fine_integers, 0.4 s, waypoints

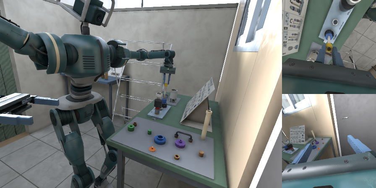R 320 -362 264, 82 57 -4, 57 -82 0, 110. L 317 477 208, 1 -1 -100, -92 -39 -1, 21. Base. Camera 759 -516 458, -53 79 -31, 82 57 7
32024,-36174,26410,-19136,-6011,-18434,11000,31654,47739,20804,26146,-17396,190,2074,0,0,0

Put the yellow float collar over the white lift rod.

32030,-36170,26397,-19135,-6008,-18433,11000,31632,47711,16043,26142,-17399,183,175,2,-2,-1
